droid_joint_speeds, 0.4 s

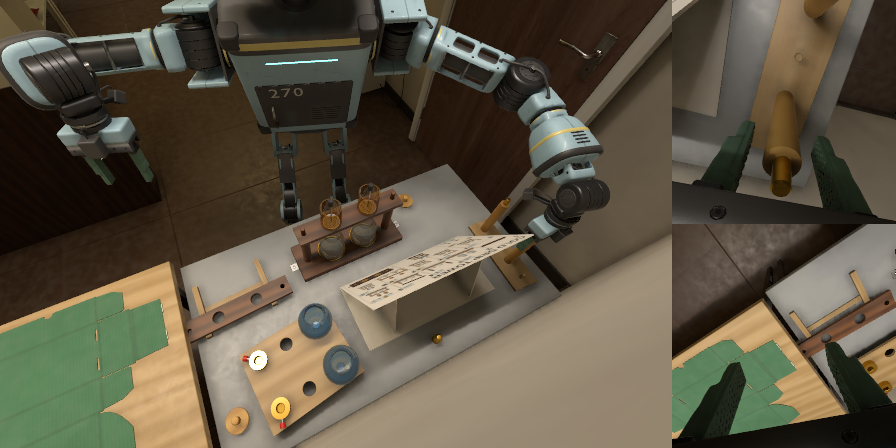R joints 129 80 -83 122 -82 100 -136, 400 -387 1099, 18 0 -98, 1 100 0, 70. L joints 98 62 -89 58 91 -76 16, 528 581 852, 1 -1 -100, -34 94 -2, 50. Torso joints 440. Base. Camera 866 4 1604, -51 6 -86, 11 99 0

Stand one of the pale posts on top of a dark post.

[0.00, 0.00, 0.00, 0.00, 0.00, 0.00, 0.00, 0.36, 0.00, 0.00, 0.00, 0.01, -0.01, 0.01, 0.03, 0.96, 0.000, 0.000, 0.000, 0.000]
